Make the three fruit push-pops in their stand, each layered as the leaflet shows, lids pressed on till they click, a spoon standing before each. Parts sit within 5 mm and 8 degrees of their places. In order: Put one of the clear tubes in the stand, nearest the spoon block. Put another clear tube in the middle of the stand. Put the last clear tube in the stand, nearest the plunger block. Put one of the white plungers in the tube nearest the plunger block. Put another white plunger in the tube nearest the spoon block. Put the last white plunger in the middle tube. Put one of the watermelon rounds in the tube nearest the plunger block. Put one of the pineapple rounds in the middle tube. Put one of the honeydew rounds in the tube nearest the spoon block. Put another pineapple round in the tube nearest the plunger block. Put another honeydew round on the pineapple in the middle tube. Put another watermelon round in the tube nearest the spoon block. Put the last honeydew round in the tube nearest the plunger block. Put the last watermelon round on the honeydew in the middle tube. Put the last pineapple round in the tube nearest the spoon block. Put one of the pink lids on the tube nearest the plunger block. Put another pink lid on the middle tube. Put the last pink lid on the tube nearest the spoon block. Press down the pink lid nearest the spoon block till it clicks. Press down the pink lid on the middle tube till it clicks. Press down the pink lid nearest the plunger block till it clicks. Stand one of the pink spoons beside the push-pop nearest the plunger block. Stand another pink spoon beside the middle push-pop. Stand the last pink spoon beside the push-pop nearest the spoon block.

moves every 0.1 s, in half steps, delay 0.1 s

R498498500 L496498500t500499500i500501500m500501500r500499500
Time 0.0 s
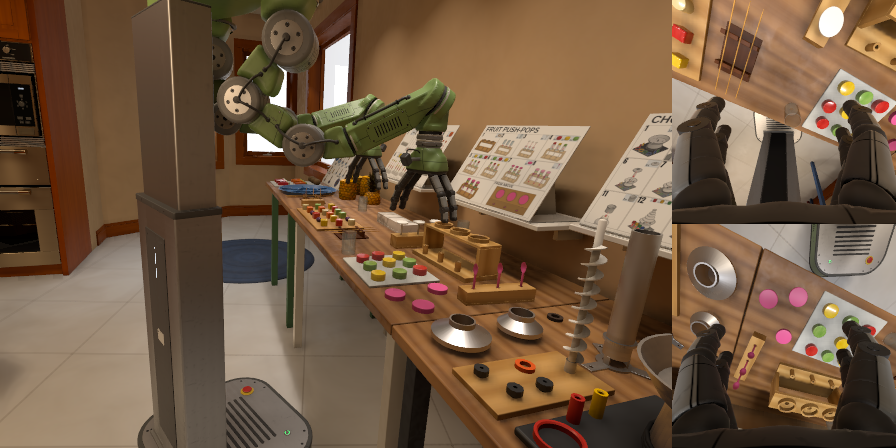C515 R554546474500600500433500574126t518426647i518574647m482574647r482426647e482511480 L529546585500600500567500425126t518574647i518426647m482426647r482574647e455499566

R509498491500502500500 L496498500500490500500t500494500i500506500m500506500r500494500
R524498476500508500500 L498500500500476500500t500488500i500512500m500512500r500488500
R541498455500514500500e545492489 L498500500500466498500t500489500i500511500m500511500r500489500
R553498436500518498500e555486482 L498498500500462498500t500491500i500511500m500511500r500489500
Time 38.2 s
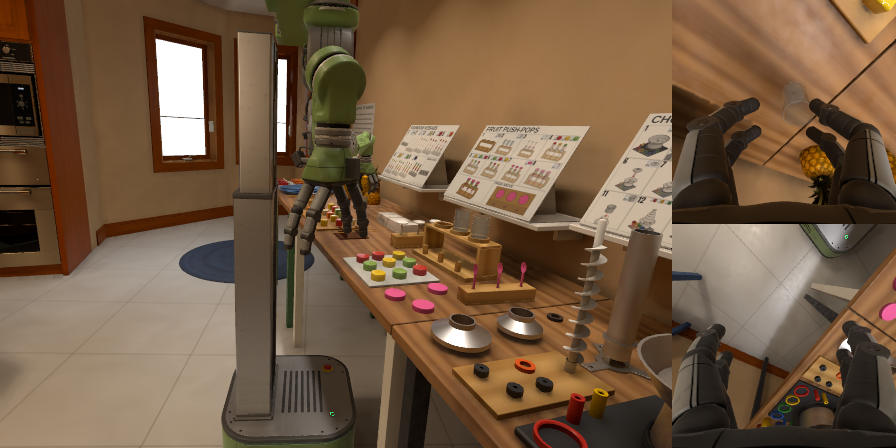C515 R498546406500600500565500576126t518426647i518574647m482574647r482426647e495506479 L542577740506599513422497563055t519535647i518465646m482464646r482536646e508515660

L500510522
L500506512
hold
hold
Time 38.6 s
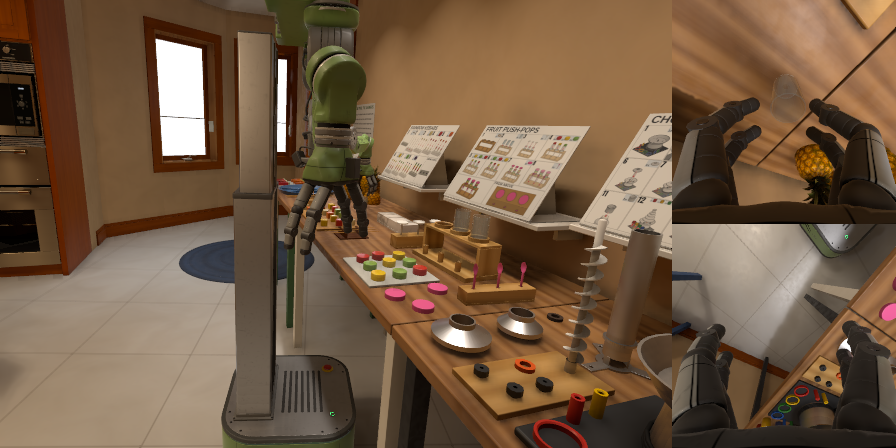C515 R499546406500600500565500576126t518426647i518574647m482574647r482426647e495506479 L542580745506599513422497563055t519535647i518465646m482464646r482536646e509510665

hold
hold
hold
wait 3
L497512502
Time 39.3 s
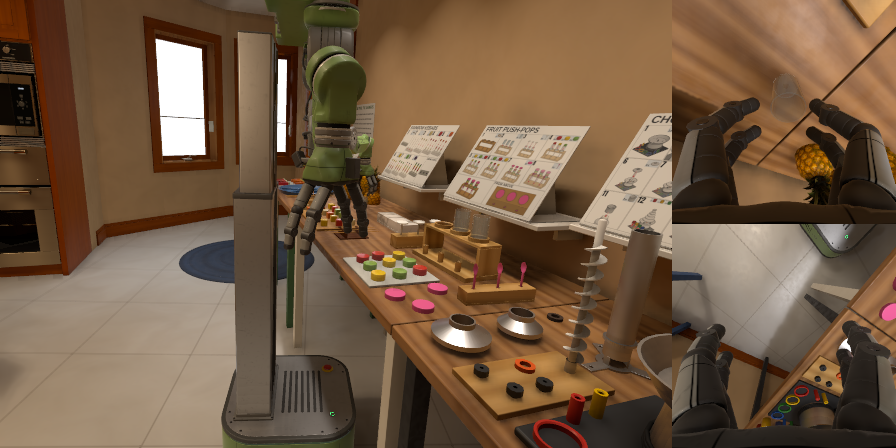C515 R499546406500600500565500576126t518426647i518574647m482574647r482426647e495506479 L542579745506599513422496563055t519535647i518465646m482464646r482536646e509510665

L492528505
L492534505500498500500
L497530502t500498500i500502500m500502500r500497500
L497522499t500496500i500505500m500505500r500495500
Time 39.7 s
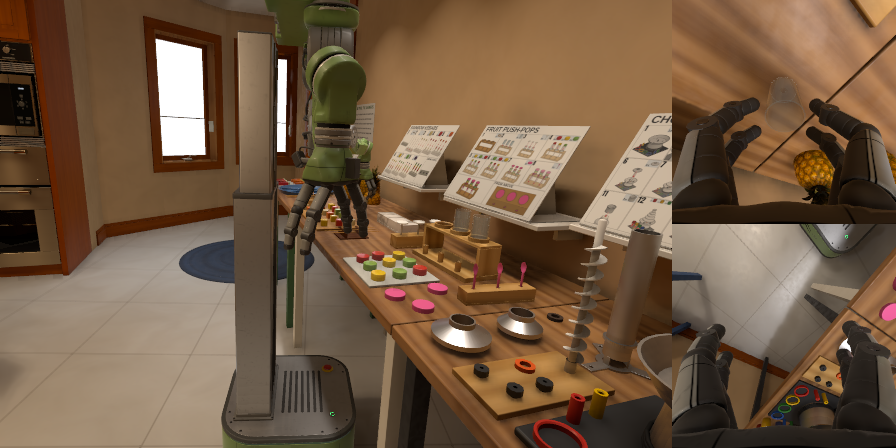C515 R498546406500600500565500576126t518426647i518574647m482574647r482426647e495506479 L541585746506599513422496562055t519535647i518465646m482464646r482536646e509508667

L499514498t500498500i500501500m500502500r500498500
hold
L499500498
hold
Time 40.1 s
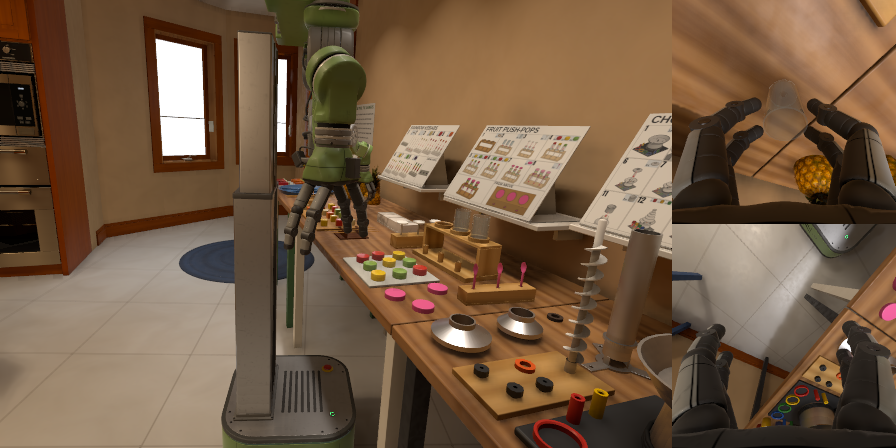C515 R499546406500600500565500576126t518426647i518574647m482574647r482426647e495506479 L541588746506599513422496562051t519533647i518466646m482467646r482533646e510507668

Lt500497500i500502500m500502500r500498500
Lt500491500i500508500m500508500r500492500
Lt500488500i500511500m500511500r500489500
Lt500489500i500511500m500511500r500489500
Lt500498499i500506500m500504500r500496500
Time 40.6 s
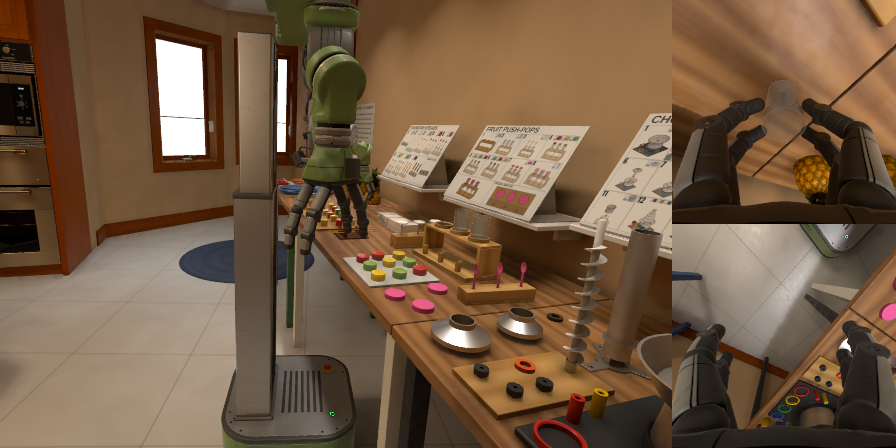C515 R499546406500600500565500576126t518426647i518574647m482574647r482426647e495506479 L541588746506599513422496562036t519525647i518473646m482473646r482527646e510507668

Lt500497498i500502499
Lt500492497i500509497m500509497r500492497
Lt500487496i500515495m500515495r500485495
Lt499486496i500517495m500517494r500484495
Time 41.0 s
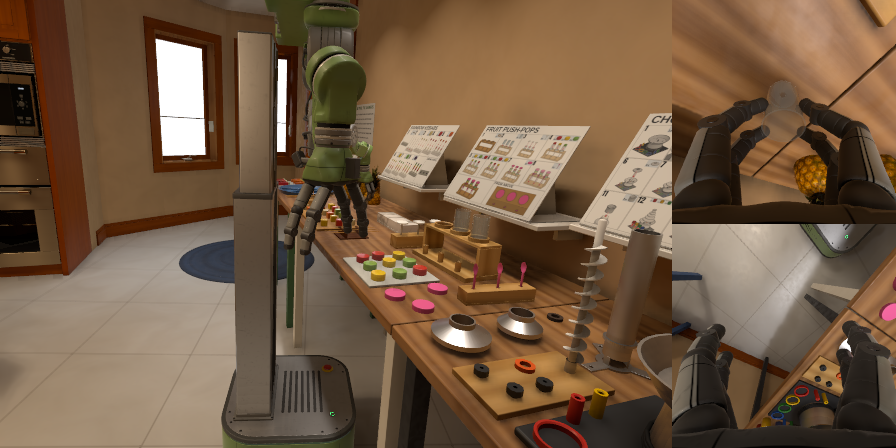C515 R499546406500600500565500576126t518426647i518574647m482574647r482426647e495506479 L541588746506599513422496562032t519523646i518475646m482475647r482524646e510507668

hold
Lt499490497i500514496m500514496r500488497
Lt500492498i500511497m500511497r500491498
hold
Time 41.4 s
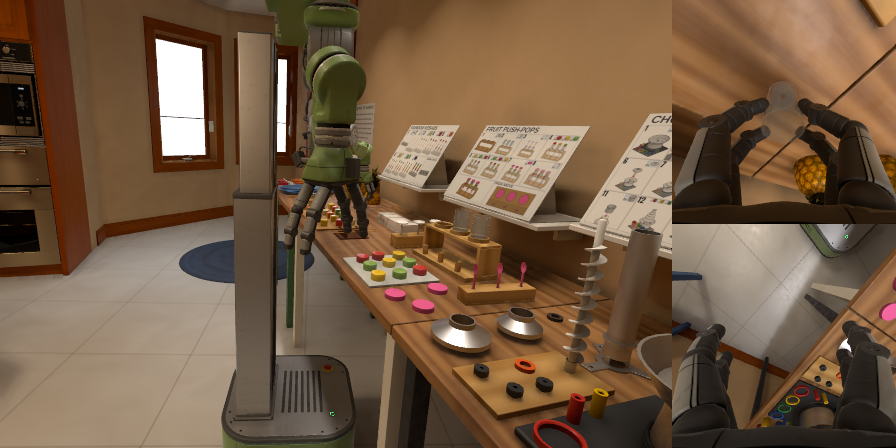C515 R499546406500600500565500576126t518426647i518574647m482574647r482426647e495506479 L541588746506599513422496562031t519522646i518476646m482476646r482522646e510507668

L498494497t500491497
L501478490500502500500r500490497
L505462478
L514456448498504501500i500512497m500512497r500489497
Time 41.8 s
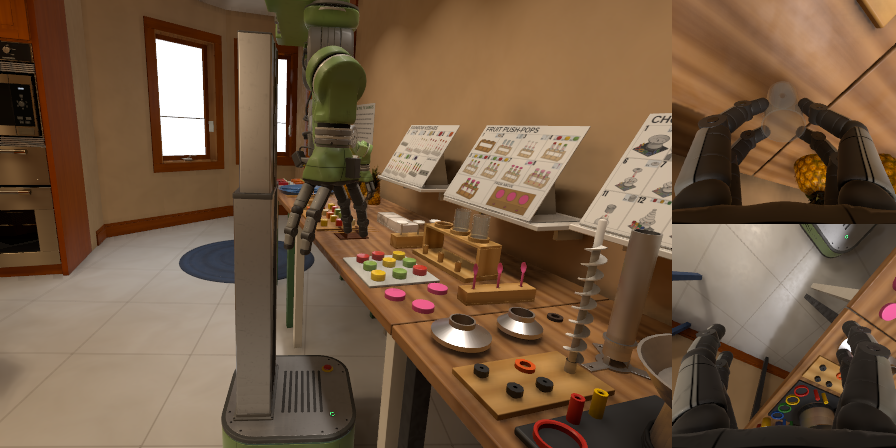C515 R499546406500600500565500576126t518426647i518574647m482574647r482426647e495506479 L541587745506599513422496563031t519523647i518476646m482476646r482523646e509509666

L522456419495508503500t499489497i500514496m500514496r500488496
L525460403495510503500t499488496i500515495m500516495r500486495
L527466399495510503500i500516495m500517495r500485495
L529474398493514504500
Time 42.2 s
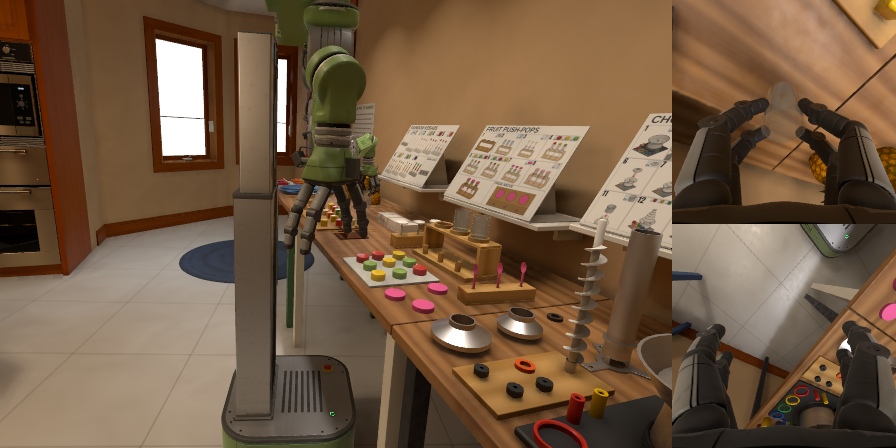C515 R498546406500600500565500576126t518426647i518574647m482574647r482426647e495506479 L545577730506599512425496567031t519522647i518476646m482476646r482522646e508520654

L532478398493520504500r500486496
L534486397493524504500
L534492394493526504500
L534494394493526504500
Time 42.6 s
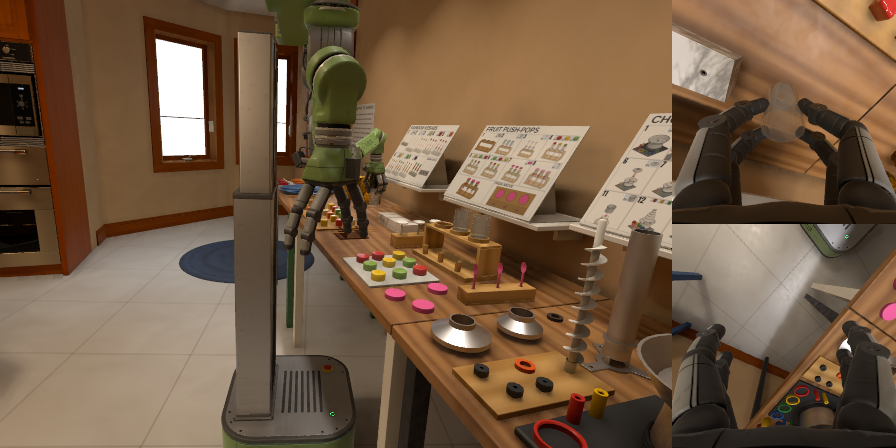C515 R499546406500600500565500576126t518426647i518574647m482574647r482426647e495506479 L552572708504600508435496576031t519522646i518476646m482476646r482522646e508526640

L532494396493526504500
L534494397493526504500
L535494396492526505500
L532492396493528504500
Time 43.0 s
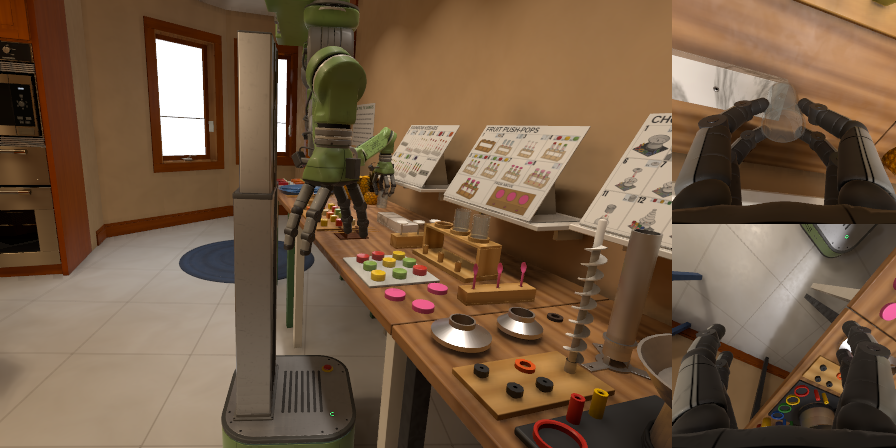C515 R499546406500600500565500576126t518426647i518574647m482574647r482426647e495506479 L560571685502600504451497587031t519522646i518476646m482476646r482522646e507529629

L532490396492528503500
L532486396494524502500
L532484396498522501500
L531484397498524501500
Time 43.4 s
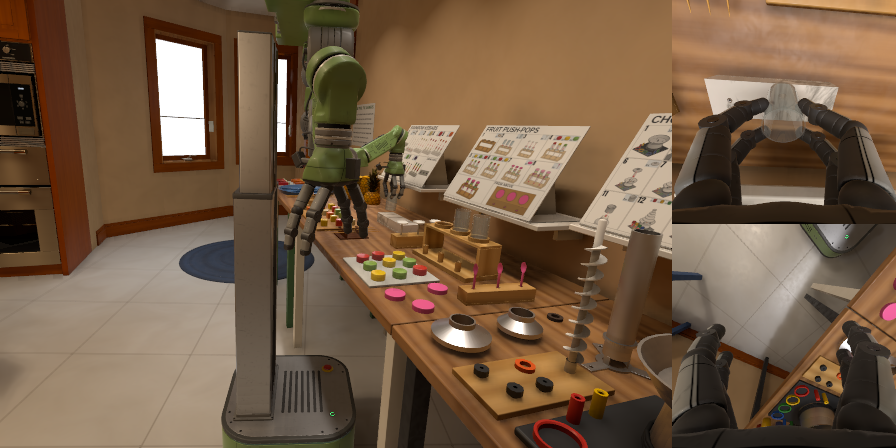C515 R499546406500600500565500576126t518426647i518574647m482574647r482426647e495506479 L567568662500600501469500595031t519522646i518476646m482476646r482522646e507529620

L531482397497524499500
L532478398497522499500
L530478399498524501500
L529478398497524499500
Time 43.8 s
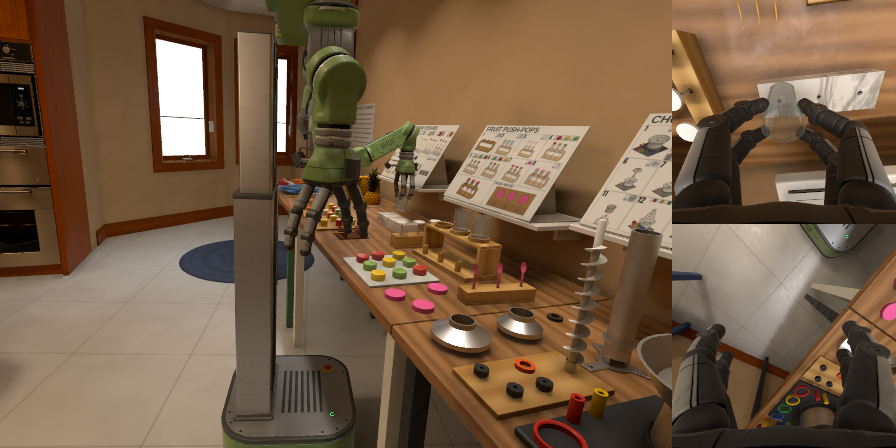C515 R499546406500600500565500576126t518426647i518574647m482574647r482426647e495506479 L574564640500600501485499599031t519522646i518476646m482476646r482522646e506528614

L529476398498524497500
L525474398499526491500
L522474398497528485500
L520472399496528483500
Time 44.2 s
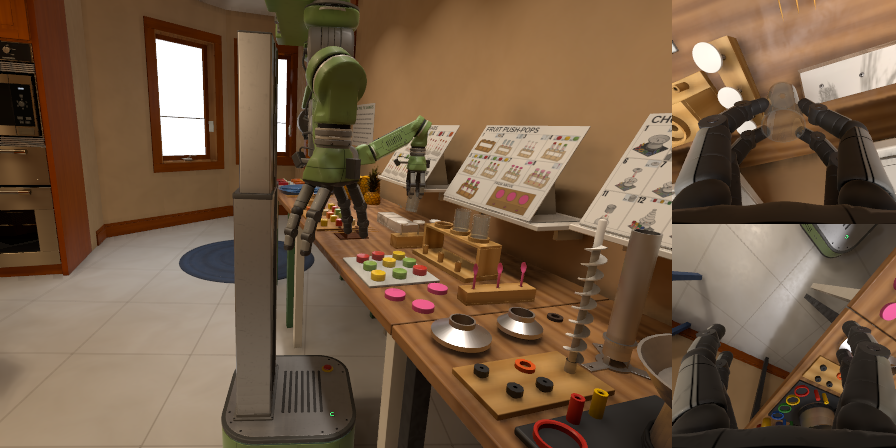C515 R499546406500600500565500576126t518426647i518574647m482574647r482426647e495506479 L581559617503600501504499600031t519522646i518476646m482476646r482522646e508526608

L520472399497528485500
L521472400497528485500
L522472402496528483500
L520480409496526483500
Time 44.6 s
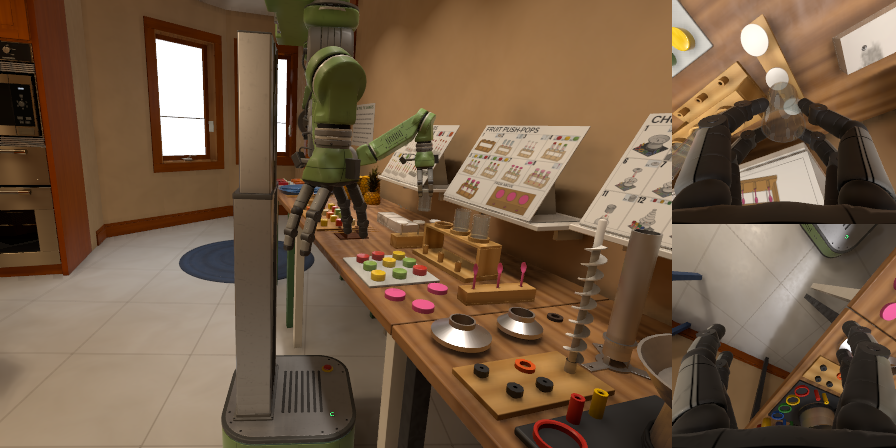C515 R498546406500600500565500576126t518426647i518574647m482574647r482426647e495506479 L586553595515599498525498597031t519522646i518476646m482476646r482522646e509528603

L519488419496524483500
L519498423496518483500
L521510429495510482500
L516516447495506484500
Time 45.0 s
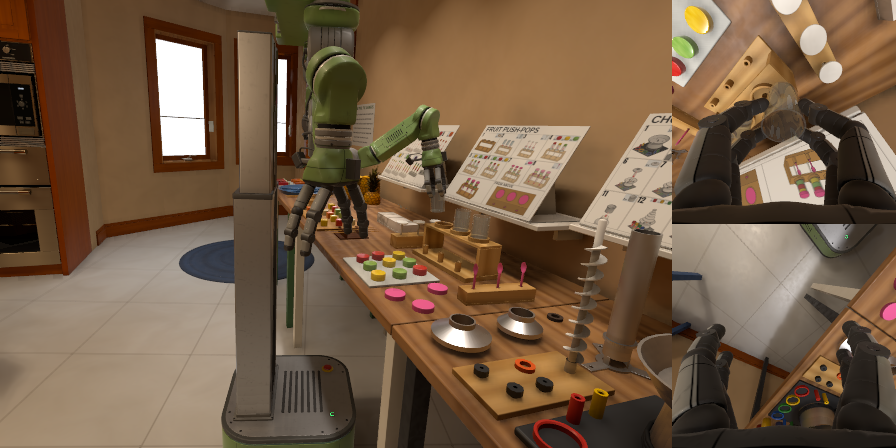C515 R499546406500600500565500576126t518426647i518574647m482574647r482426647e495506479 L591551576526596494541495591031t519522646i518476646m482476646r482522646e512530598

L508516468496504491500
L504514488
L501512497498500497500t499490497i500514496m500514496r500488497
Lt499492498i500511497m500512497r500491498
